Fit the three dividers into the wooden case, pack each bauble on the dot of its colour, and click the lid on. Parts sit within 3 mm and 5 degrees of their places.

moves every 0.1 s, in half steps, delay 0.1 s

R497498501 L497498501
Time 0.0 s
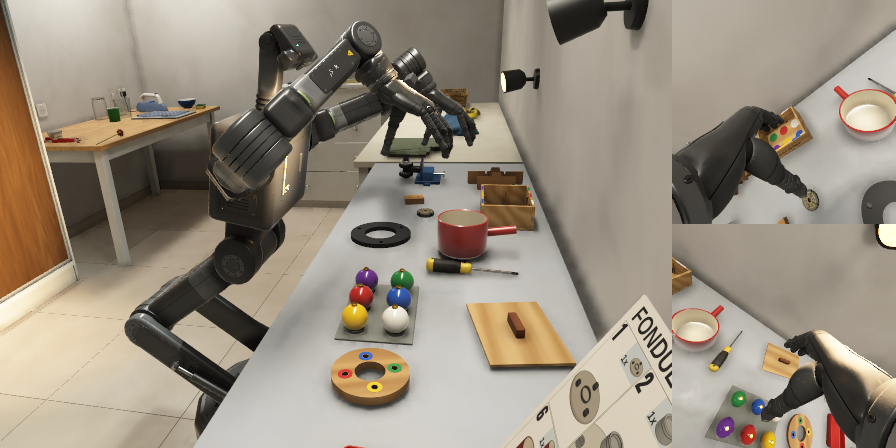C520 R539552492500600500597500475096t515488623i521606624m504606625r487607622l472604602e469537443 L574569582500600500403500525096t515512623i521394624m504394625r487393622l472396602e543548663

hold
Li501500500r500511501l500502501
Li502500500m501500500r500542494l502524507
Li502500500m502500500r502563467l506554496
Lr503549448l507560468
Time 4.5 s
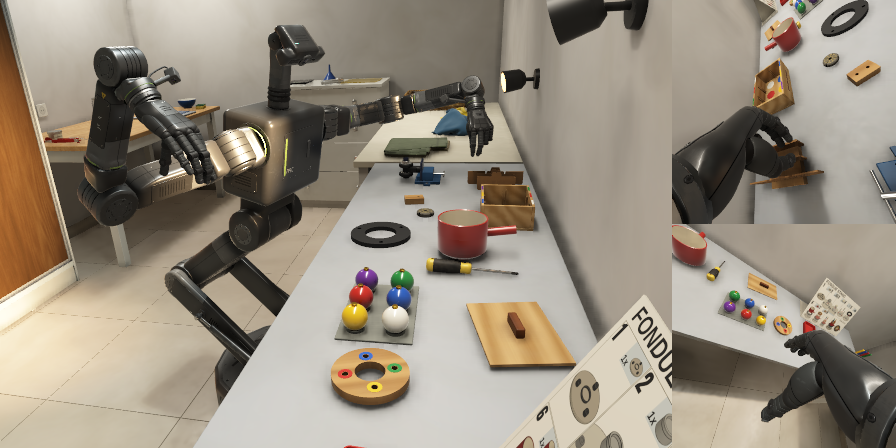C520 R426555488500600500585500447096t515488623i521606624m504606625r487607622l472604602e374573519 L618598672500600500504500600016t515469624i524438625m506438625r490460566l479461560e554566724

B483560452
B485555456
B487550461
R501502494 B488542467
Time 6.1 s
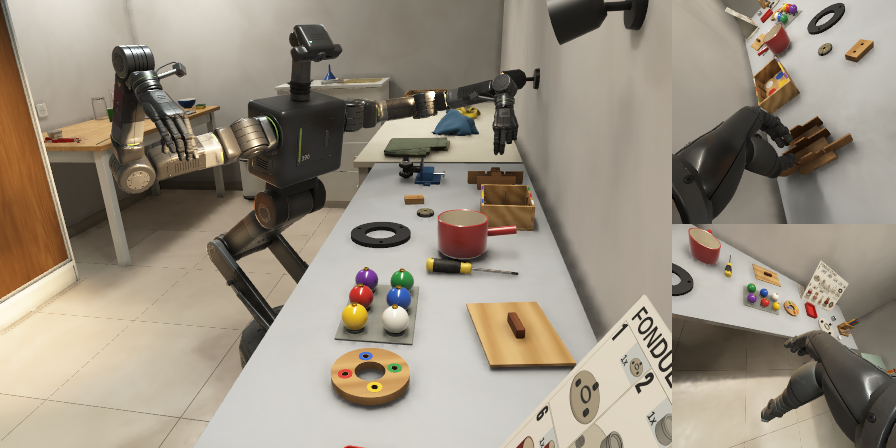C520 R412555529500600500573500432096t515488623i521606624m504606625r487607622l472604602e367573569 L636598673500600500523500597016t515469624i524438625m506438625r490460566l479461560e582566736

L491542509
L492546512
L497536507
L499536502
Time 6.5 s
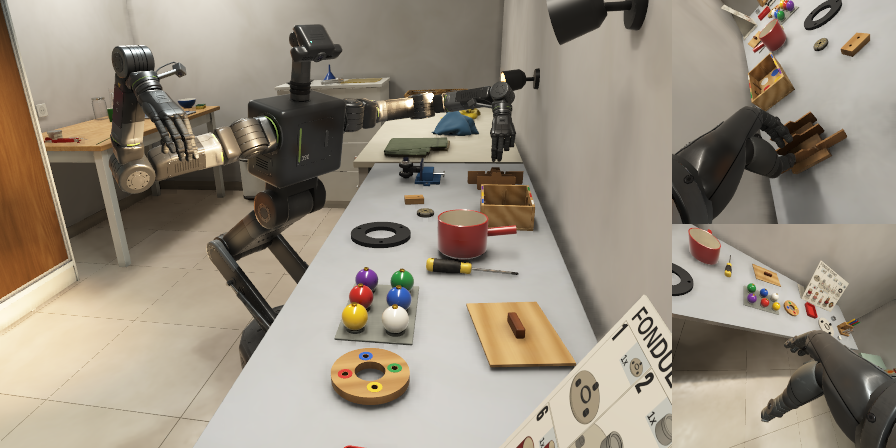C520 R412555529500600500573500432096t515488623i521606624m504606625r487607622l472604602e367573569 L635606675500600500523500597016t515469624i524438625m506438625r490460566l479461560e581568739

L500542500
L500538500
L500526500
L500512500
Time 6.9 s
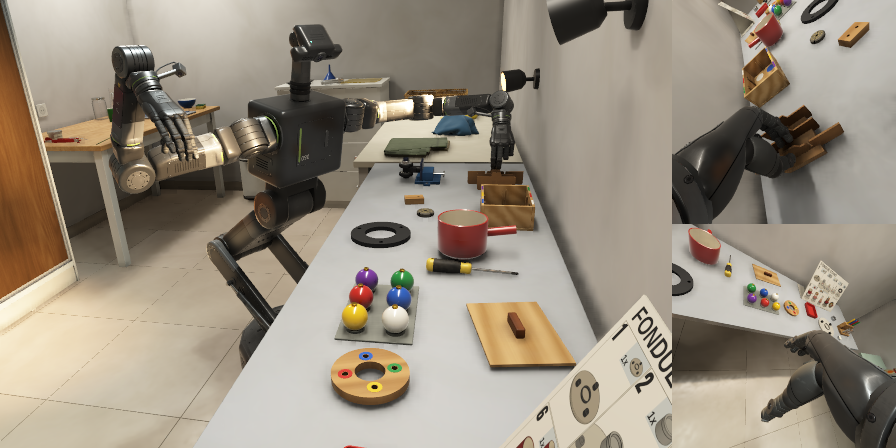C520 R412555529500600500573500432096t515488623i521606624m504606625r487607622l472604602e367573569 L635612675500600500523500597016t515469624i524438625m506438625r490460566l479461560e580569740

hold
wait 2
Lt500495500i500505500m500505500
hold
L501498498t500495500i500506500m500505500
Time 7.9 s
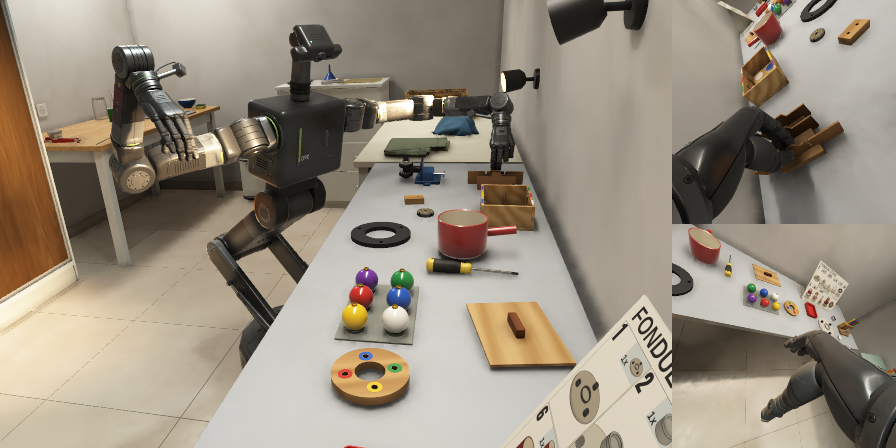C520 R412555529500600500573500432096t515488623i521606624m504606625r487607622l472604602e367573569 L635613675500600500523500597001t515462625i524446626m506446626r490460566l479461560e580569740

L500484500t501491497i499504498m500502498r500500498l500500499
L500468500t501486495i498506497m500505497r500500497l501500497
L500454500t501486494i498507497m500506497r500500497
L501436498t501486495i498508497m500507497r500500497l501499497
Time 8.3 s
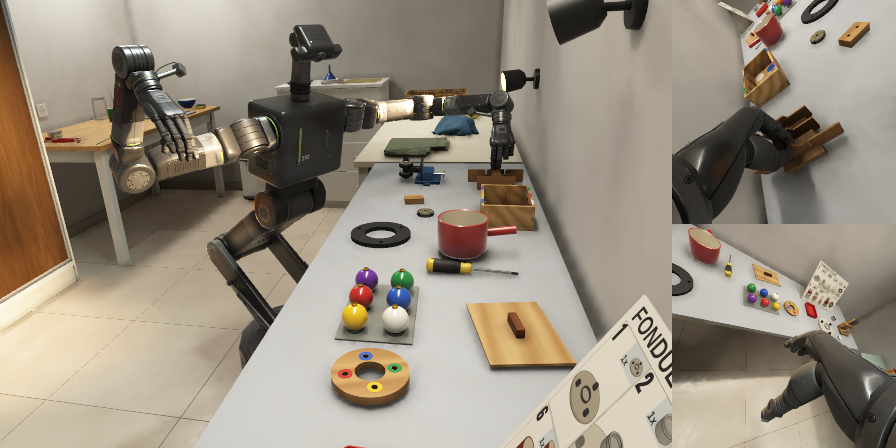C520 R412555529500600500573500432096t515488623i521606624m504606625r487607622l472604602e367573569 L635611675500600500523500597000t515460624i524447626m506446625r490460564l479461558e580569739

L499418497r500500497
L496408485500494500500r500500497l500500498
L492410463500480500500r500500497l500500498
L489432441500470500500
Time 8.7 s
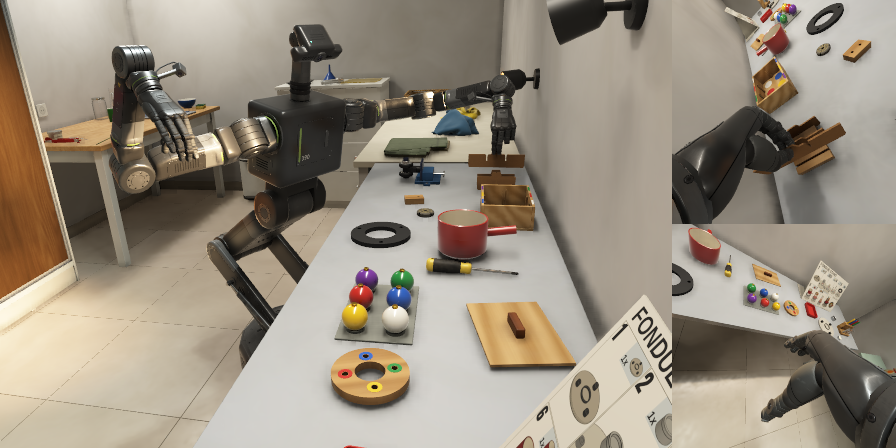C520 R412555529500600500573500432096t515488623i521606624m504606625r487607622l472604602e367573569 L635596674500600499521501598000t515460624i524447625m507447625r490460561l479460555e581567738

L486460429500462500500t502486495r500499497l500499498e507486490
L484484423500460500500
L484496423500458500500
L485500421500458500500r500499499l500499498
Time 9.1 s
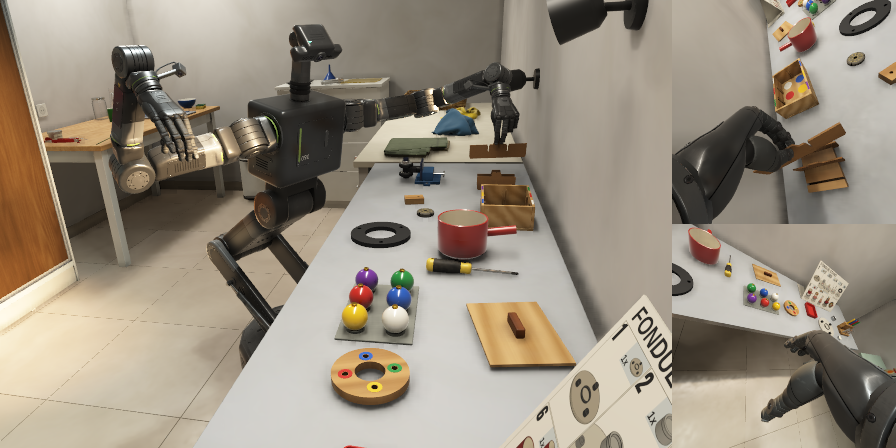C520 R412555529500600500573500432096t515488623i521606624m504606625r487607622l472604602e367573569 L632587660500600500495500600000t515460624i524447626m507447625r490459557l478459552e583564735

L487500422500460500500
L486498424500460500500
L484498423498458499500r499499499
L484498423498458499500
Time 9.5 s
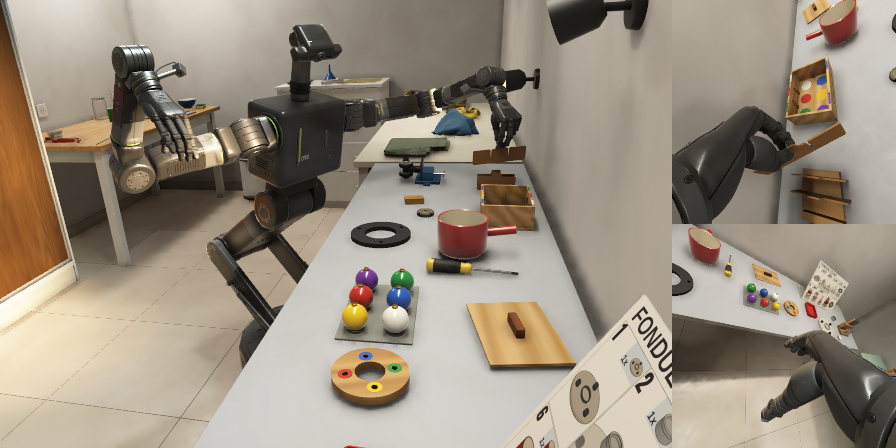C520 R412555529500600500573500432096t515488623i521606624m504606625r487607622l472604602e367573569 L629587645500600501468499595000t515460624i524447626m507447625r490458557l478459551e586564729

L484500423500458500500
L486500424500458500500e521488443
L486500424500458500500e519486443
L486498424498458499500
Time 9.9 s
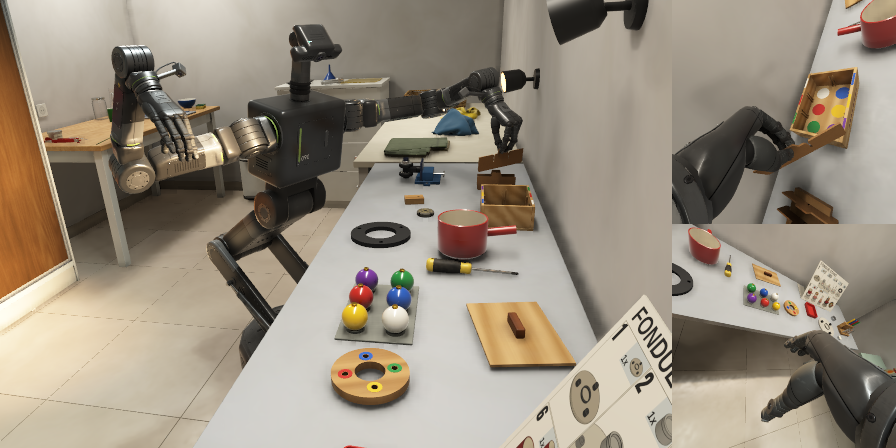C520 R412555529500600500573500432096t515488623i521606624m504606625r487607622l472604602e367574569 L626587629500600501443500582000t515460624i524447626m507447625r490458556l478458551e590562719

L484498423500458500500
L484498423500458500500
L486498424500458500500
L486500424498458499500
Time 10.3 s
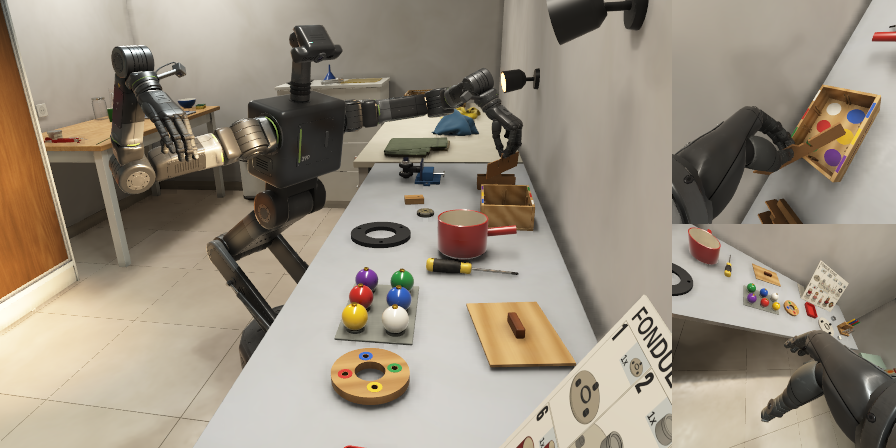C520 R412555529500600500573500432096t515488623i521606624m504606625r487607622l472604602e367574569 L623587614500600501423500563000t515460624i524447626m507447625r490458556l478458551e593560703

L486498424498460499500
L485498426500460500500
L485498430500460500500e489480404
L487506440500466500500
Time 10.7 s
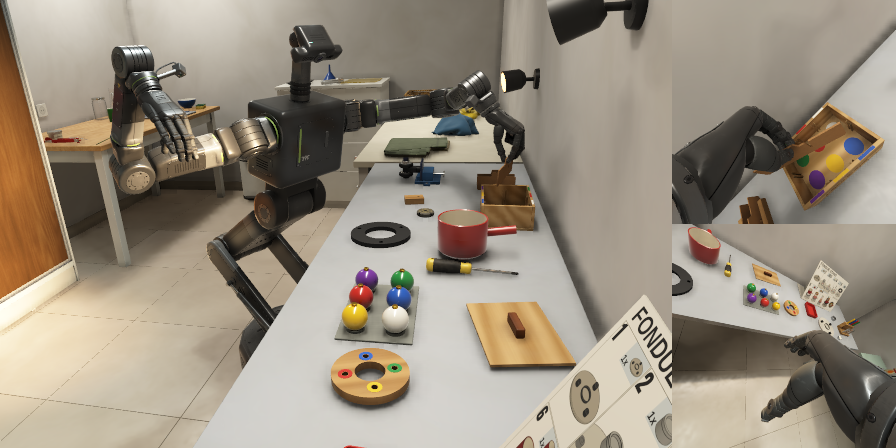C520 R412555529500600500573500432096t515488623i521606624m504606625r487607622l472604602e367574569 L620587601500600500410500543000t515460624i524447626m507447625r490458556l478458551e593559689

L491520458500476500500
L495526478500486500500t503486495i498507498m499507497r500499500
L499516493
hold
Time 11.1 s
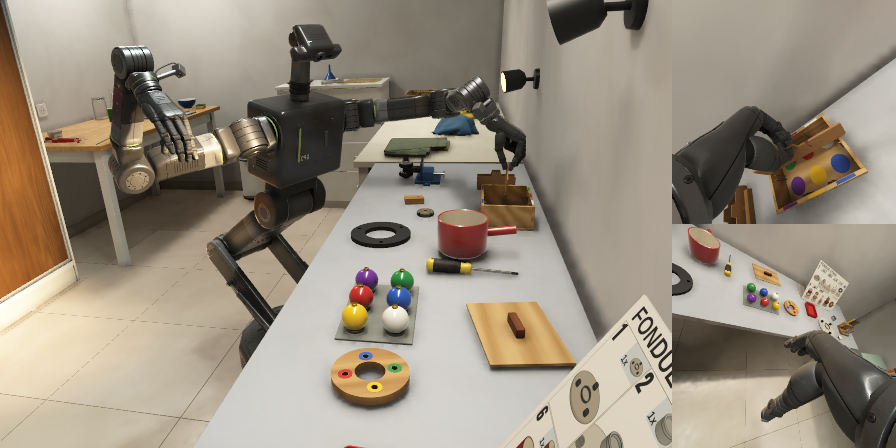C520 R412555528500600500573500432096t515488623i521606624m504606625r487607622l472604602e367573569 L618590592500600501404500526000t516460624i524447626m507447625r490458556l478458551e591558676

L499498502
hold
hold
hold
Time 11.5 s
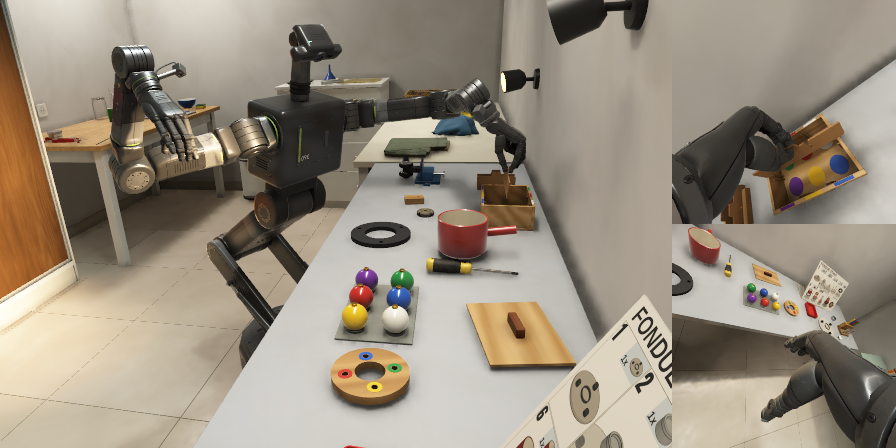C520 R412555529500600500573500432096t515488623i521606624m504606625r487607622l472604602e367573569 L618591591500600500403500526000t516460624i524447626m507447625r490457556l478458551e591558676

hold
L500496504
hold
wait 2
L506504521495500491500
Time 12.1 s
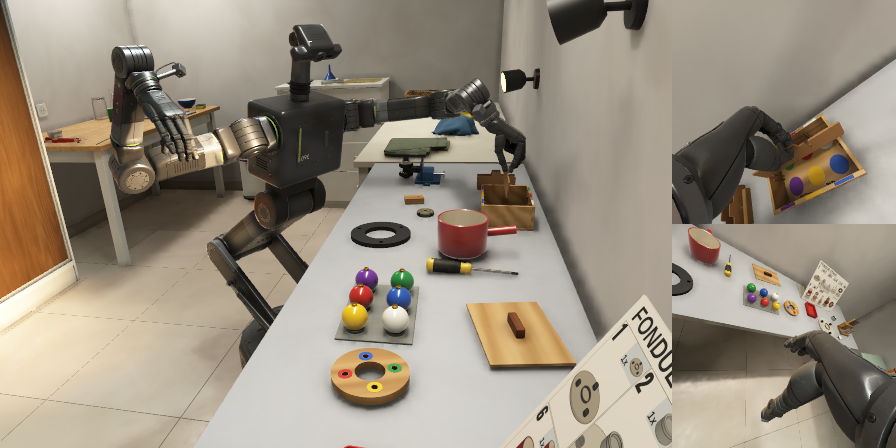C520 R412555529500600500573500432096t515488623i521606624m504606625r487607622l472604602e367573569 L618591592500600500403500526000t516460624i524447626m507447625r490457556l478458551e591558676

L509510536490502484500
L507514537491502487500
L503512521
L499514506
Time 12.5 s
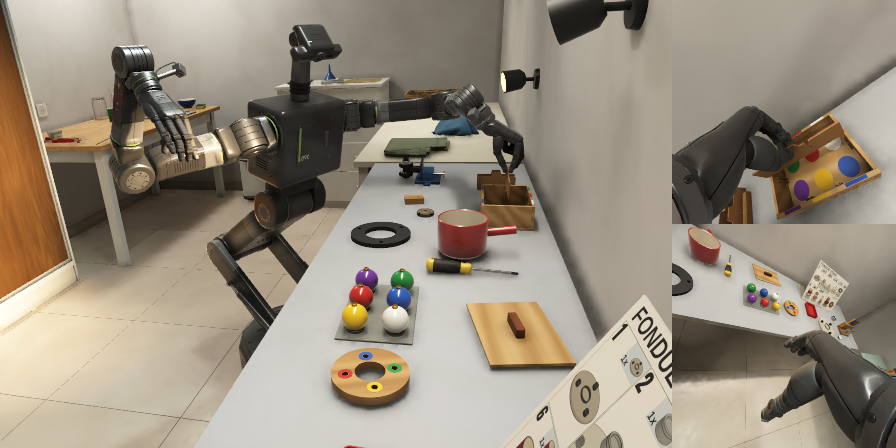C520 R412555529500600500573500432096t515488623i521606624m504606625r487607622l472604602e367573569 L620593597508600496404509527000t516460624i524447626m507447625r490457556l478458551e592560683

L499516502
L501518503
L503518504
L501518503
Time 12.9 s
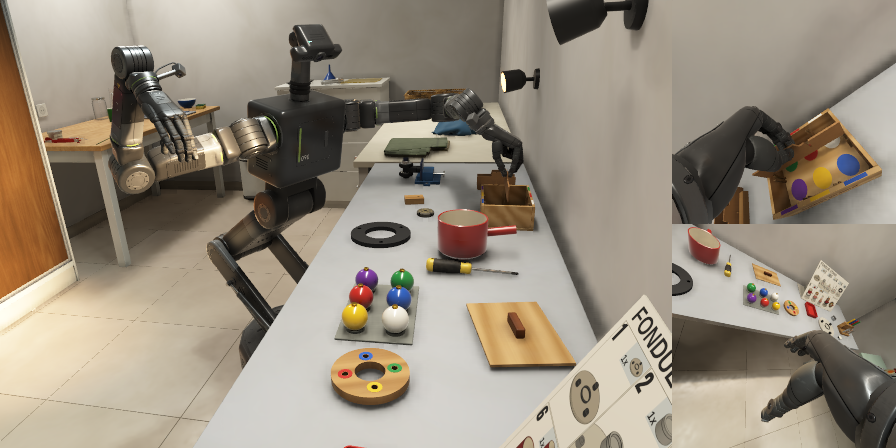C520 R412555529500600500573500432096t515488623i521606624m504606625r487607622l472604602e367573569 L620596597508600496404508527000t516460624i524447626m507447625r490457556l478458551e592562684

L499516502
L499516502
L501518503
L501520503t501486495m499507496
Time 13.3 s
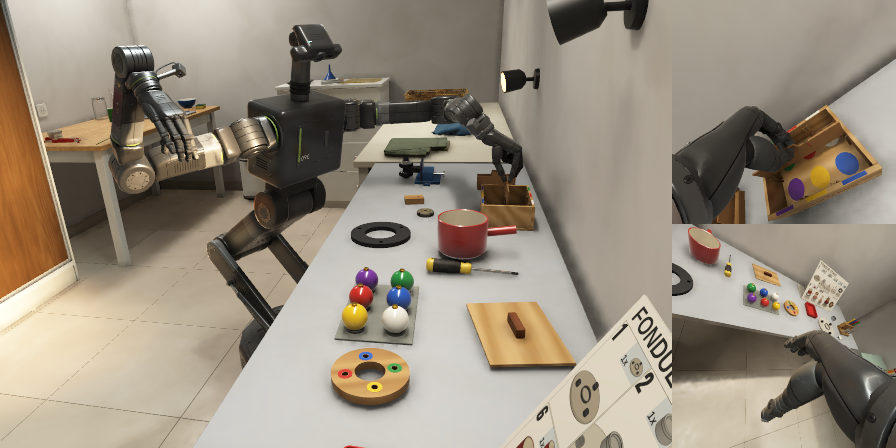C520 R412555529500600500573500432096t515488623i521606624m504606625r487607622l472604602e367573569 L620601597507600496404508527000t516460624i524447626m507447625r490457556l478458551e592564685

L501520503
L501512503
Le501496503
L499500502
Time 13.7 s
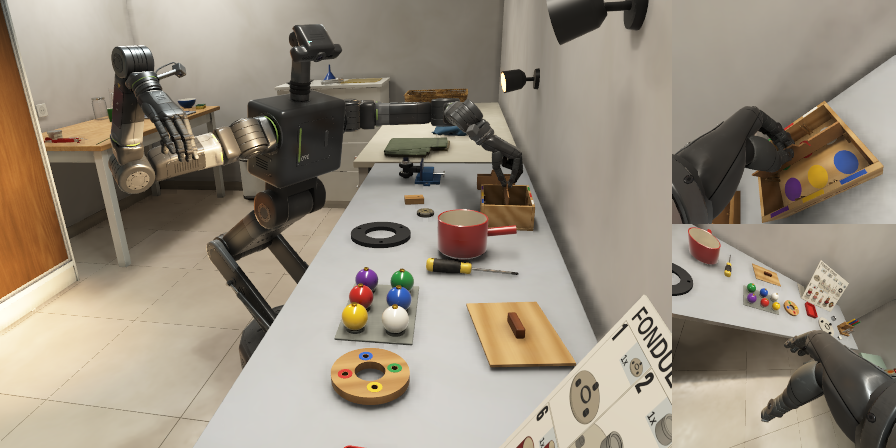C520 R412555529500600500573500432096t515488623i521606624m504606625r487607622l472604602e367573569 L620603597508600496404508526000t516460624i524447626m507447625r490457556l478458551e593566685

hold
hold
L501514503
L501530503
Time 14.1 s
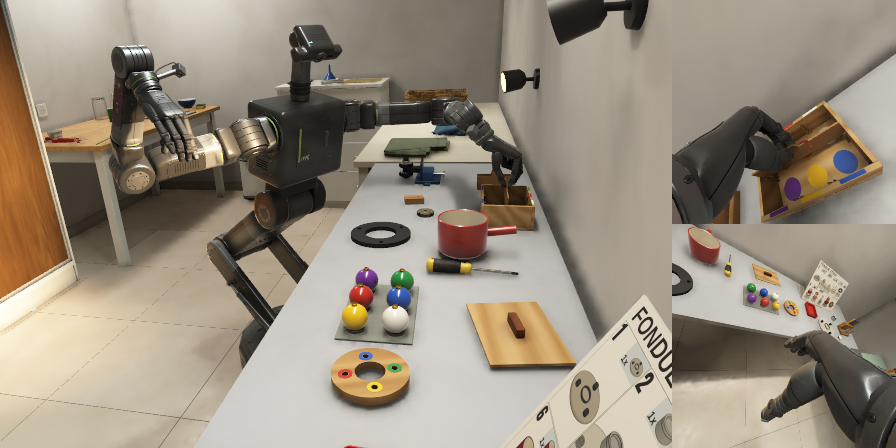C520 R412555529500600500573500432096t515488623i521606624m504606625r487607622l472604602e367574569 L620604597508600496404508527000t516460624i524447626m507447625r490457556l478458551e593565685

L501538503
L499532502
L499524502
L499518502
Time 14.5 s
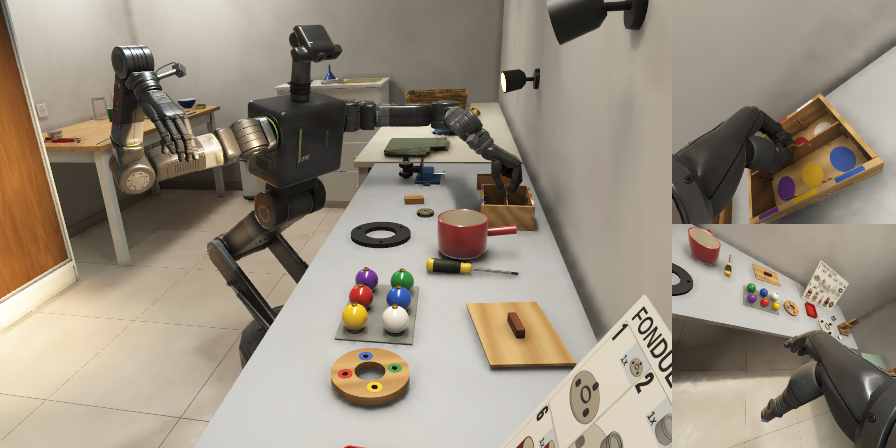C520 R412555529500600500573500432096t515488623i521606624m504606625r487607622l472604602e367574569 L620611597508600496404508527000t516460624i524447626m507447625r490457556l478458551e593569685

L501510503
hold
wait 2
Lt501493498i499503499m499503499
Lt501500500i500501500m500501500
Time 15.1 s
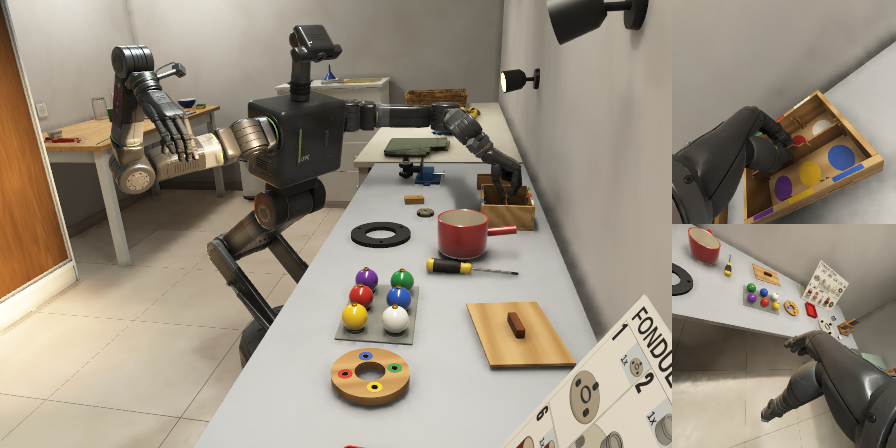C520 R412555529500600500573500432096t515488623i521606624m504606625r487607622l472604602e367574569 L620613597508600496404508527000t516460624i524447626m507447625r490457556l478458551e593569685

Lt500501500i500499500m500499500
Lt500501500i500498500m500498500
Lt500501499i500496500m500498499
Lt500502500m500497500
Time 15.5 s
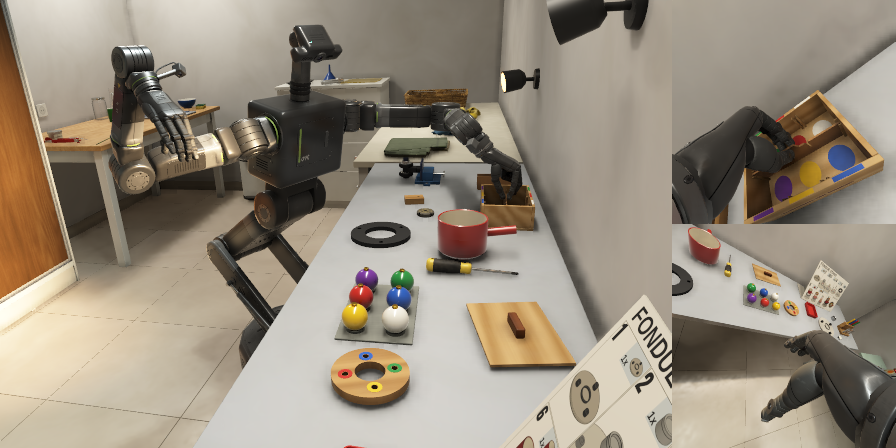C520 R412555529500600500573500432096t515488623i521606624m504606625r487607622l472604602e367574569 L620613597508600496404508527002t516463625i524446626m506446625r490457556l478458551e593569685

Lt500507500i500492499m500493500r500501502l500501503
Lt500505500i500494499r500502506
Lr500501505l501502506
Lt499501500m500498500l501501504
